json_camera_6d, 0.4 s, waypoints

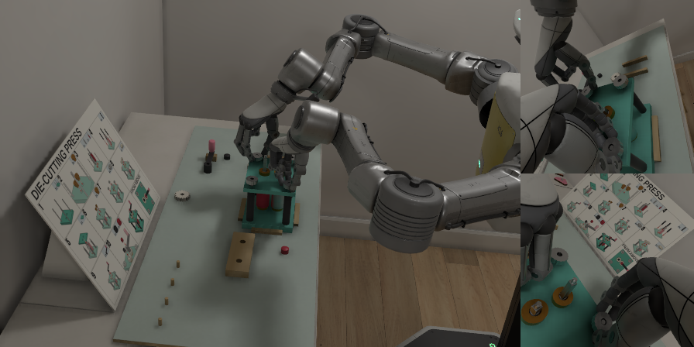R -7 -49 1673, -4 86 51, -94 14 -32, 20, tips 16 33 134, 26 69 135, 7 69 135, -11 44 67. L 66 20 1567, -5 87 50, 44 47 -77, 19, tips 16 -33 134, 25 -70 135, 6 -68 135, -11 -44 67. Base. Camera 958, 5 -86 -51
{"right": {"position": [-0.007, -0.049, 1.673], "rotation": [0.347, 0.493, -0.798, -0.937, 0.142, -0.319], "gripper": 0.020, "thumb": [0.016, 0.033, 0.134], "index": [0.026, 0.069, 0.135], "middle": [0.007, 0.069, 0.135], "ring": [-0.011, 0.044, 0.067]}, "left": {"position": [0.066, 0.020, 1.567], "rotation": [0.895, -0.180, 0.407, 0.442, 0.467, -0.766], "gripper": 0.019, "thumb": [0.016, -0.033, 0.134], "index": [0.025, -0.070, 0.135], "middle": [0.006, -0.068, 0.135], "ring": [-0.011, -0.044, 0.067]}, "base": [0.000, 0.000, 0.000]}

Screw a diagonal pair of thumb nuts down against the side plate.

{"right": {"position": [-0.008, -0.047, 1.671], "rotation": [-0.106, 0.505, -0.857, -0.993, -0.098, 0.065], "gripper": 0.022, "thumb": [0.016, 0.032, 0.134], "index": [0.026, 0.070, 0.136], "middle": [0.007, 0.070, 0.136], "ring": [-0.011, 0.044, 0.068]}, "left": {"position": [0.064, 0.020, 1.567], "rotation": [0.999, 0.039, 0.031, 0.007, 0.516, -0.856], "gripper": 0.021, "thumb": [0.016, -0.032, 0.134], "index": [0.025, -0.071, 0.135], "middle": [0.006, -0.069, 0.135], "ring": [-0.011, -0.044, 0.068]}, "base": [0.000, 0.000, 0.000]}
